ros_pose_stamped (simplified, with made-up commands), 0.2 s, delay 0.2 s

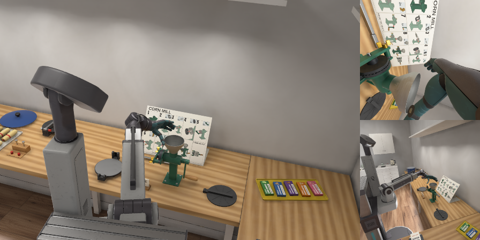R 664 -42 284, -14 -80 -58, 99 -16 -2, 93, tips 15 -28 111, 21 121 107, 3 122 111, -13 123 108, -30 117 85. Base. Camera -830 -231 1285, 86 8 -51, 12 -99 5
pose: {position: {x: 0.6637, y: -0.0416, z: 0.2836}, orientation: {x: 0.674, y: 0.579, z: -0.353, w: 0.292}}
gripper: {position: 0.0931}
thumb: {thumb_x: 0.0151, thumb_y: -0.0282, thumb_z: 0.1113}
index: {index_x: 0.0209, index_y: 0.1213, index_z: 0.1072}
middle: {middle_x: 0.0035, middle_y: 0.1224, middle_z: 0.1107}
ring: {ring_x: -0.0125, ring_y: 0.1235, ring_z: 0.1077}
little: {little_x: -0.0298, little_y: 0.1174, little_z: 0.0853}
base: {forward: 0.0000, left: 0.0000, turn_left: 0.000}

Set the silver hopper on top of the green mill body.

pose: {position: {x: 0.6729, y: 0.0167, z: 0.3480}, orientation: {x: 0.674, y: 0.579, z: -0.354, w: 0.292}}
thumb: {thumb_x: 0.0151, thumb_y: -0.0280, thumb_z: 0.1120}
index: {index_x: 0.0210, index_y: 0.1216, index_z: 0.1067}
middle: {middle_x: 0.0035, middle_y: 0.1225, middle_z: 0.1106}
little: {little_x: -0.0297, little_y: 0.1174, little_z: 0.0853}
base: {forward: -0.0001, left: -0.0001, turn_left: 0.000}
